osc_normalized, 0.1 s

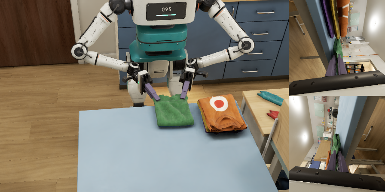R 443 -79 842, 92 37 -10, -11 0 -99, 8. L 445 51 843, 91 -40 -11, 12 -1 99, 8. Base. Camera 1755 -334 2037, -74 11 -66, 13 99 2

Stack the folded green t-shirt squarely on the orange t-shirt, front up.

[0.017, -0.002, 0.063, 0.005, 0.073, -0.001, 0.87, 0.017, 0.002, 0.064, -0.001, 0.077, 0.000, 0.92, 0.000, 0.000, 0.000]
